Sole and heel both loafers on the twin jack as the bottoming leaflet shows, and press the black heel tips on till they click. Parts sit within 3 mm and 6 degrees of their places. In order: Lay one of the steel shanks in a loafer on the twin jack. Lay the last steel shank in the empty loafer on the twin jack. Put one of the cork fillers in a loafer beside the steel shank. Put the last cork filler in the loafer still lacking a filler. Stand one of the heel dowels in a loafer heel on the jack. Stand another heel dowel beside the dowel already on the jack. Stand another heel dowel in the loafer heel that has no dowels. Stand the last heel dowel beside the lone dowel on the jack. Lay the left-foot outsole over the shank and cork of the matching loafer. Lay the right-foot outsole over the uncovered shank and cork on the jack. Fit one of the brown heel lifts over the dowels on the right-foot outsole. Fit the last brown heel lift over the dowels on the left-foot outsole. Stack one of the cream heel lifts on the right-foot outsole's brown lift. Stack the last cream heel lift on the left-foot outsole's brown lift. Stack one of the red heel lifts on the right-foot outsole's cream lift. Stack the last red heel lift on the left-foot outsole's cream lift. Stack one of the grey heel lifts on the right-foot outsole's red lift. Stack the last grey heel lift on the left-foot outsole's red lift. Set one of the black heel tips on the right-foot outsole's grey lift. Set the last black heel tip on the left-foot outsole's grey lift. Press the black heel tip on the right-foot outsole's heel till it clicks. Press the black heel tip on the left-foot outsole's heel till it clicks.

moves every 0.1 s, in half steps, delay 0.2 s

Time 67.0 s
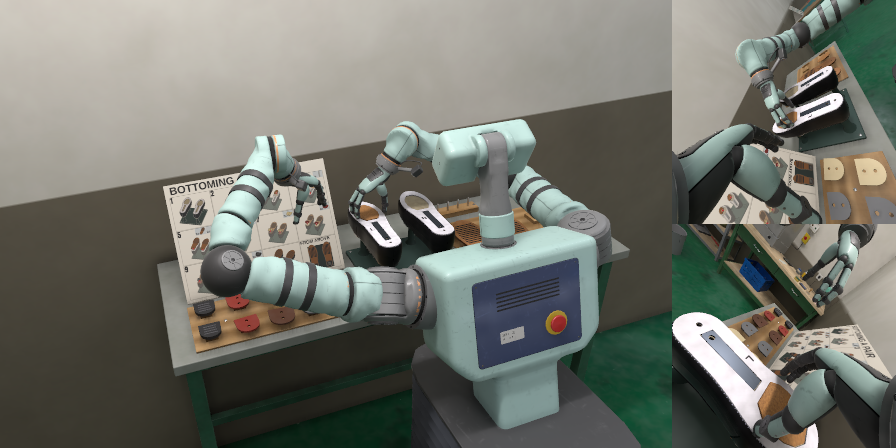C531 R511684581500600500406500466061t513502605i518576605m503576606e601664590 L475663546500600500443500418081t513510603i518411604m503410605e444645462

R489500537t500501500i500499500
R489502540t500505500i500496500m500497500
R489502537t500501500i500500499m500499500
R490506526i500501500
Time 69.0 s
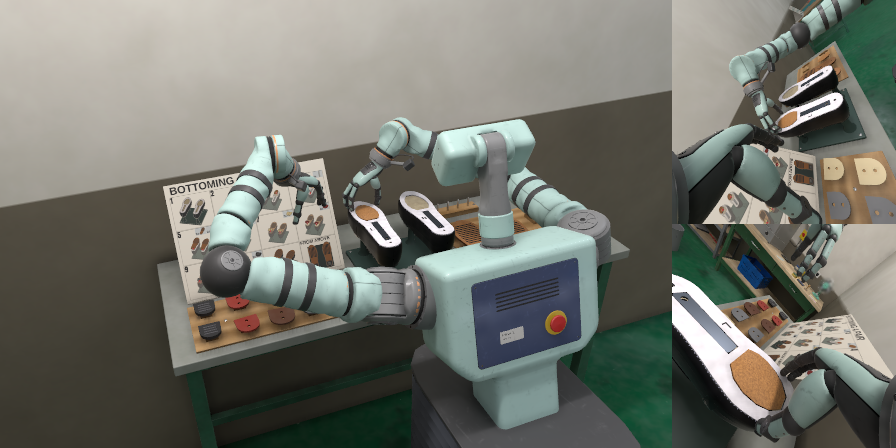C531 R508686594500600500406500466061t512504604i518576605m503580606e597663588 L475663546500600500443500418081t513510603i518411604m503410605e444645462

R506496501m501489499
R502492499m501488499
R497488497i500498500m501487499
R495488494i500499500m500496500
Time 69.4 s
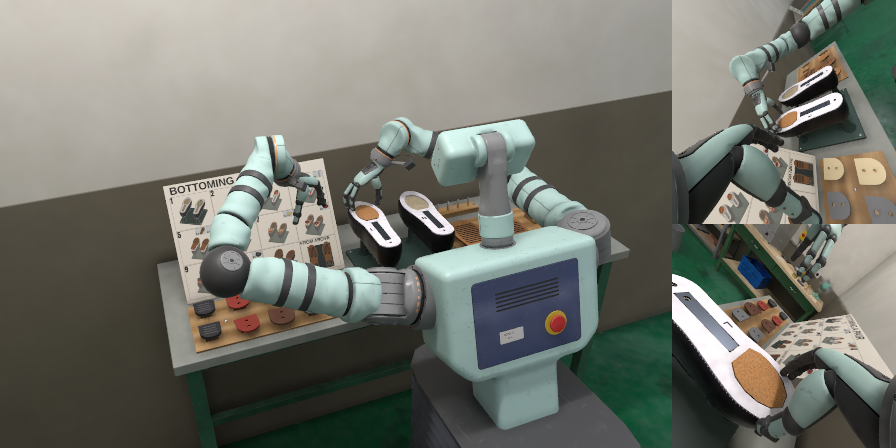C531 R508686594500600500406500466058t512504604i518574605m504575605e598663588 L475663546500600500443500418081t513510603i518411604m503410605e444645462

R492490493i500501500m500503501
hold
hold
hold
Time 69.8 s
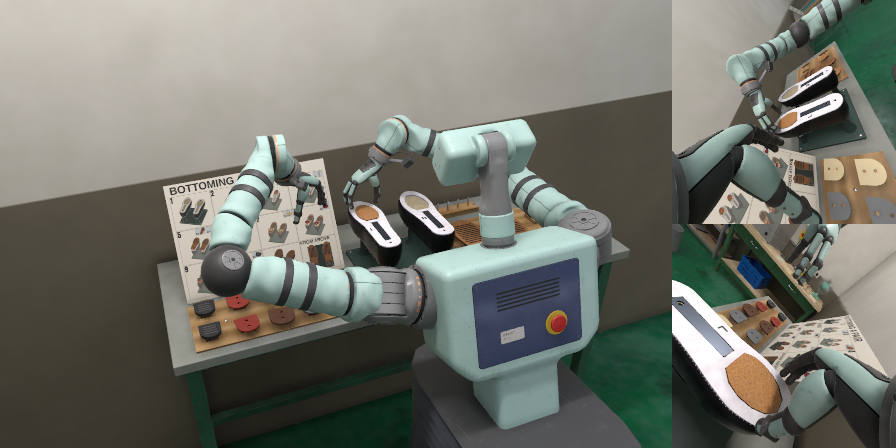C531 R507684593500600500406500466057t512504604i518574605m504573605e596662587 L475663546500600500443500418081t513510603i518411604m503410605e445645462

hold
hold
hold
hold
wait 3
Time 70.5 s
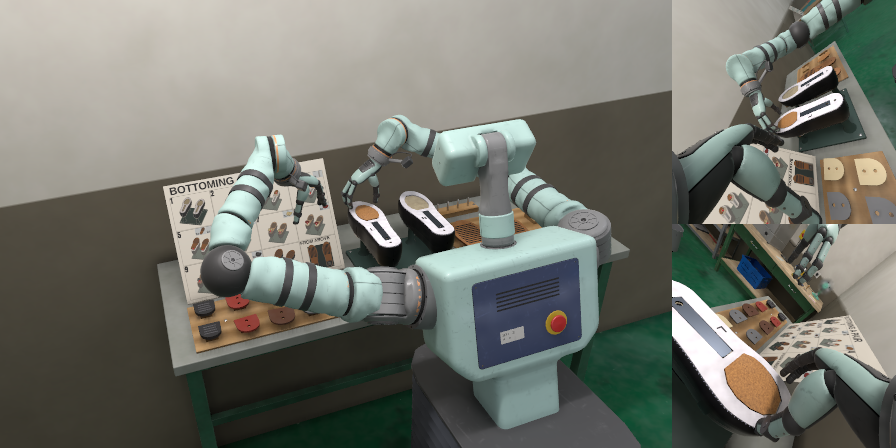C531 R507684593500600500406500466057t512504604i518575605m504574605e596662587 L475663546500600500443500418081t513510603i518411604m503410605e444645462

R517496483
R532496466
R539496459
R540496457
R540496457
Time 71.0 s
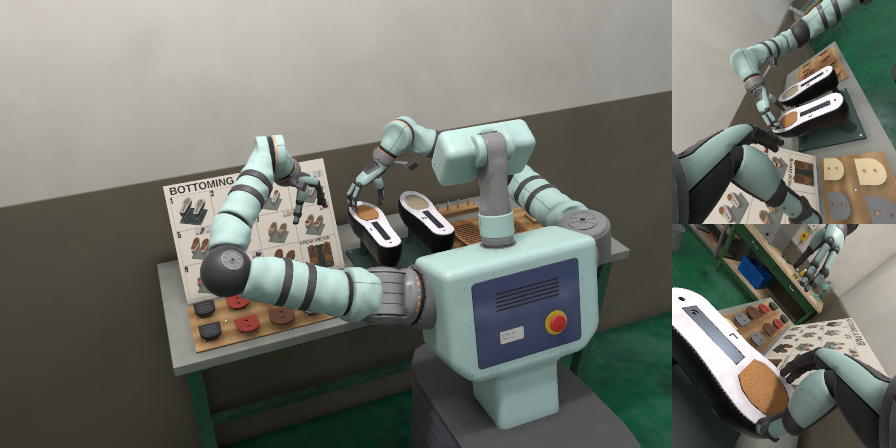C531 R512684588500600501406500466057t512504604i518575605m504574605e602663590 L475663546500600500443500418081t513510603i518411604m503410605e444645462

R540498457497500500500
R537500463e525518506
R530502468
R519506479
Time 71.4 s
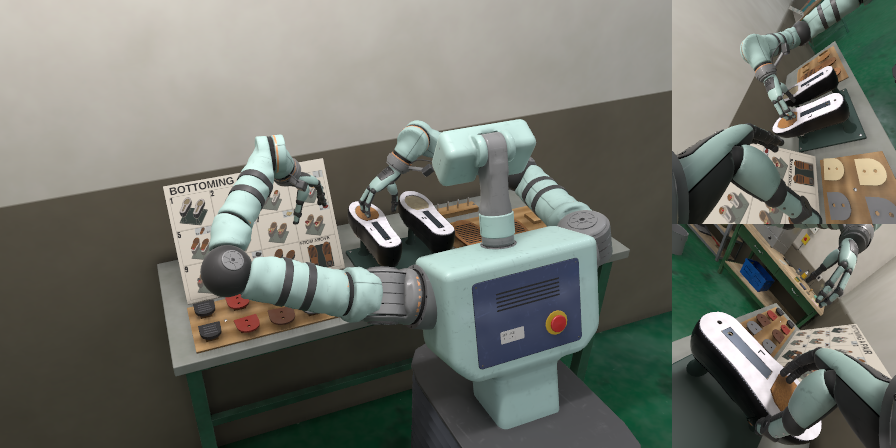C531 R520684579499600500406500466057t512504604i518575605m504574605e609666592 L475663546500600500443500418081t513510603i518411604m503410605e445645462

R509510492
hold
R501500502
R500498503
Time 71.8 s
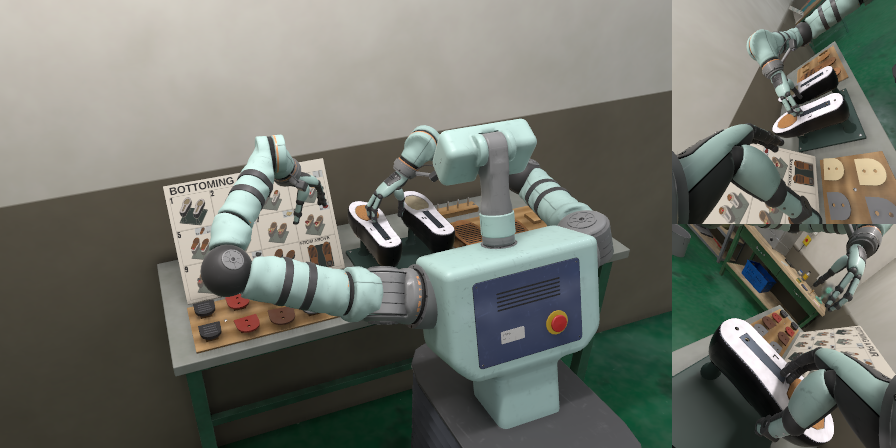C531 R522686577500600500406500466057t512504604i518575605m504574605e611668592 L475663546500600500443500418081t513510603i518411604m503410605e444645462

R501498504m499501500
R501498504
hold
R501498502
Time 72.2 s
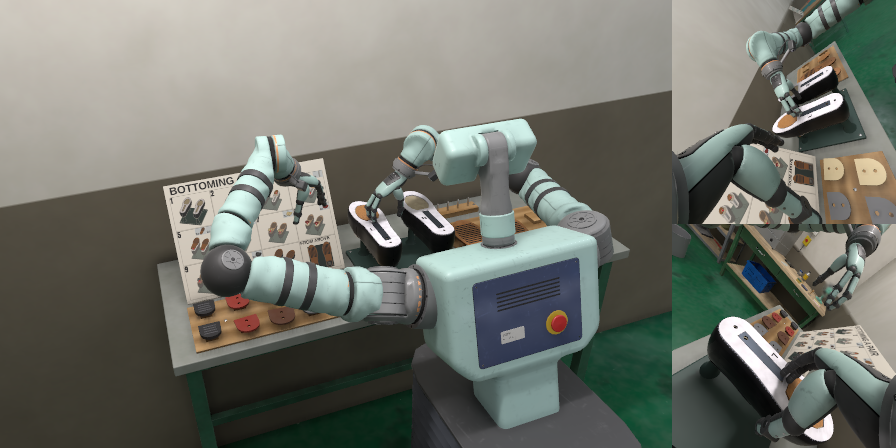C531 R522686578500600500406500466058t512504604i518575605m504574605e611668592 L475663546500600500443500418081t513510603i518411604m503410605e444645462

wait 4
Rm500501500
hold
hold
R516478500t500496500i500504500m500505500
R531460503500498500500
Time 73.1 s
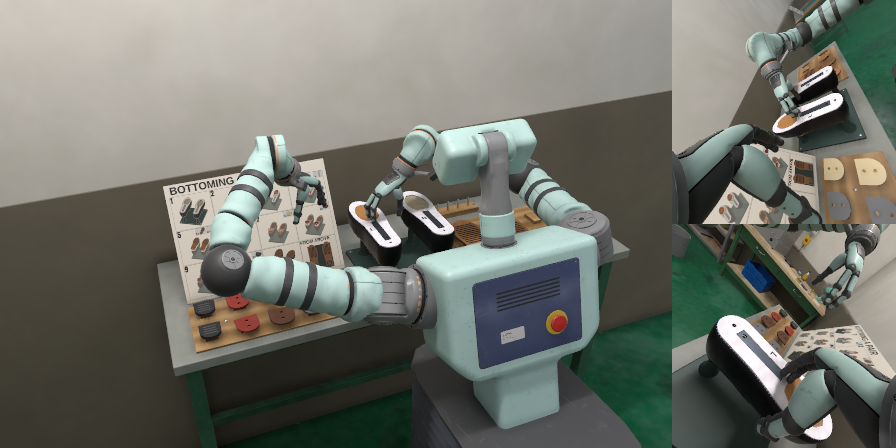C531 R521686578500600500406500466058t512504604i518575605m503575605e611668592 L475663546500600500443500418081t513510603i518411604m503410605e444645462

R563470511500496500500i500503500m500503500
R592488515500494500500
R608498519500492500500m500499500
R610502519499492498500
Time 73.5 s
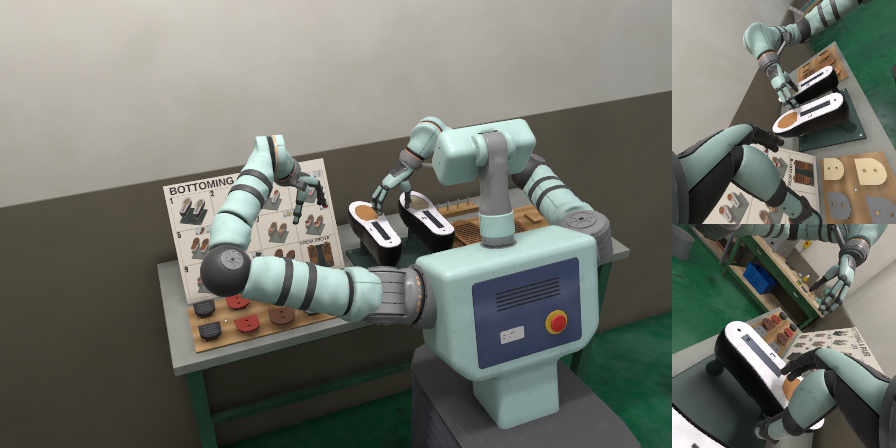C531 R531681580500600500407500464065t512501605i518578605m503579605e622666593 L475663546500600500443500418081t513510603i518411604m503410605e445645462

R609502520499492498500
R609500520499492498500
R610504519500492497500
R608510519500492497500
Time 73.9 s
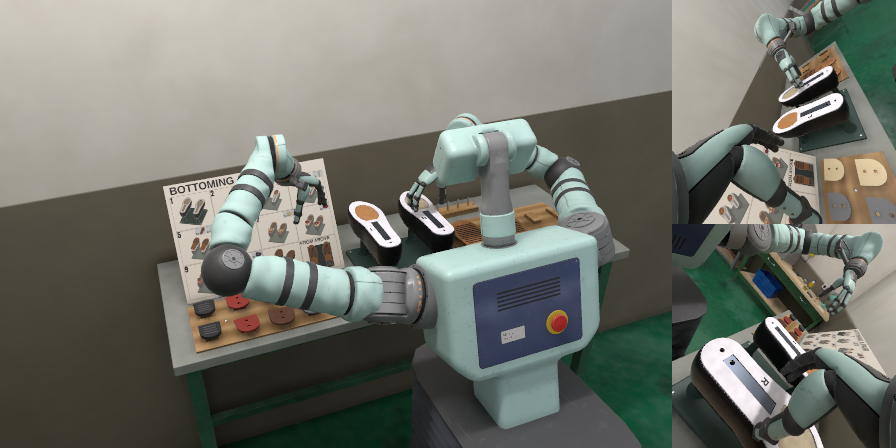C531 R554681585499600500409499459065t512501604i518578605m503578605e644668590 L475663546500600500443500418081t513510603i518411604m503410605e445645462

R608516519499492498500
R606522520499492498500
R605530518499494498500
R603534517499494498500
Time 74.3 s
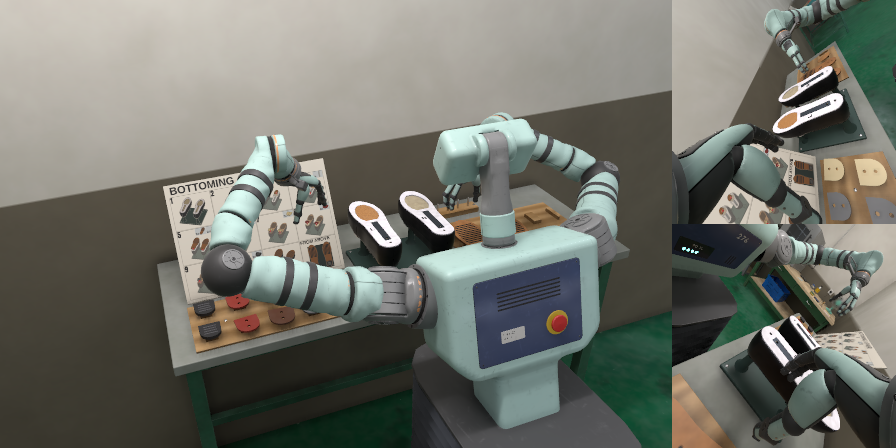C531 R578685589499600500411499454065t512501604i518578605m503578605e664668581 L475663546500600500443500418081t513510603i518411604m503410605e445645462

R602534518500492497500
R602534518500492497500
R602534518500494497500
R602534518500494497500
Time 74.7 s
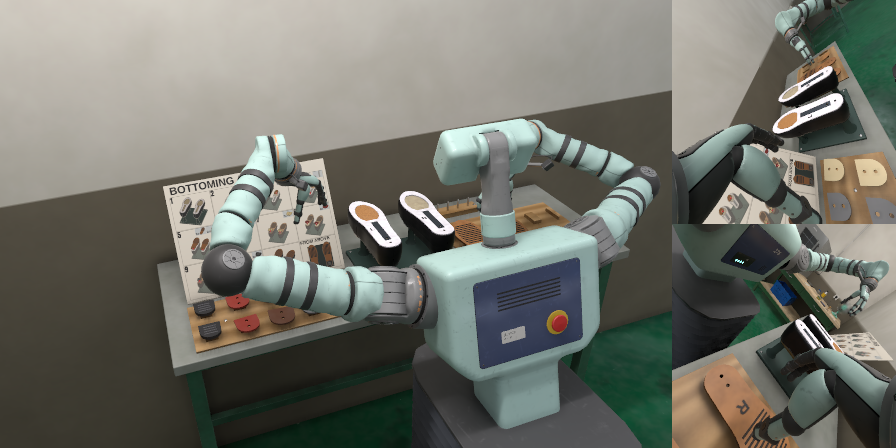C531 R600692593499600500414499450065t512501604i518578605m503578605e680664568 L475663546500600500443500418081t513510603i518411604m503410605e445645462

R602536518500492497500
R602536518499492498500
R603534517499492498500
R601534516502494499500
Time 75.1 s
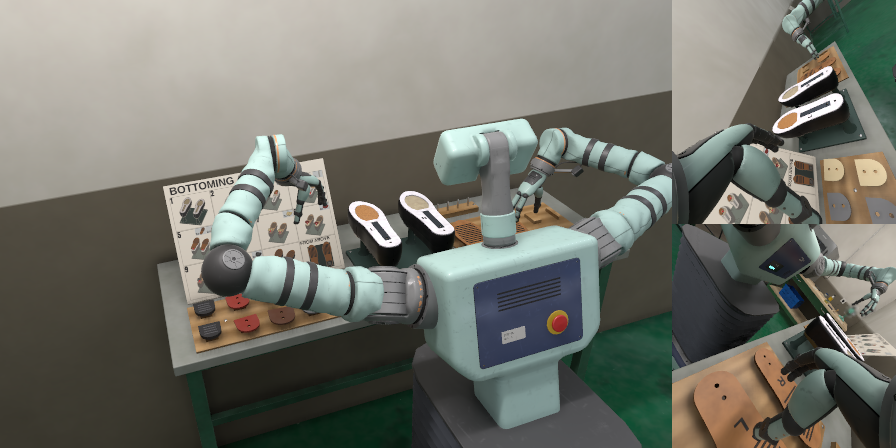C531 R622700597499600500416499445065t512501604i518578605m503578605e687656557 L476663546500600500443500418081t513510603i518411604m503410605e444645462

R588536514502494499500
R573536511500494497500
R543534506
R517532502
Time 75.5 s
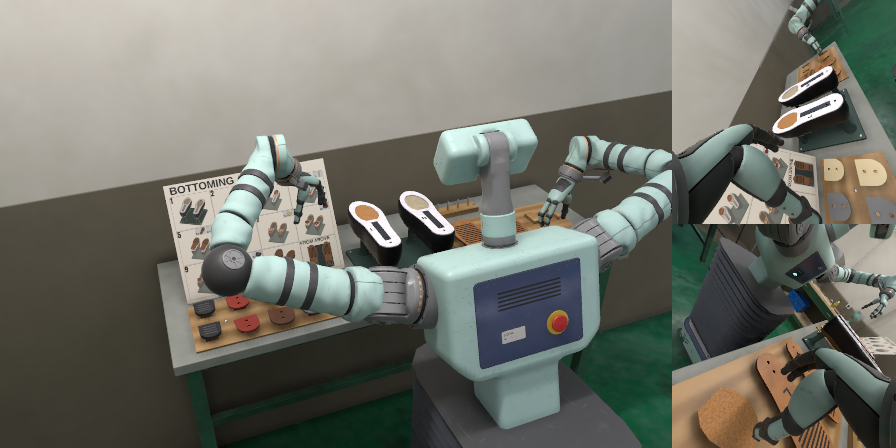C531 R642708601499600500419499441065t512501604i518578605m503578605e689652552 L476663546500600500443500418081t513510603i518411604m503410605e444645462

R504518499
hold
hold
hold
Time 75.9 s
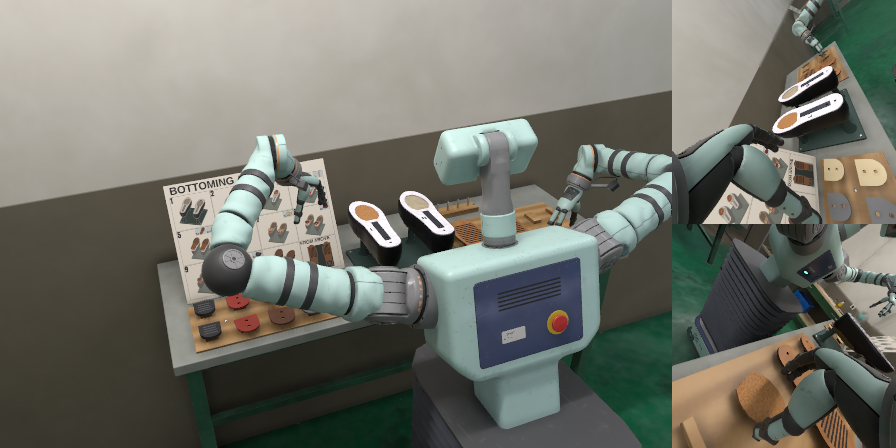C531 R646714602500600499420500441065t512501604i518578605m503578605e689654553 L476663546500600500443500418081t513510603i518411604m503410605e444645462

hold
hold
R497498497
hold
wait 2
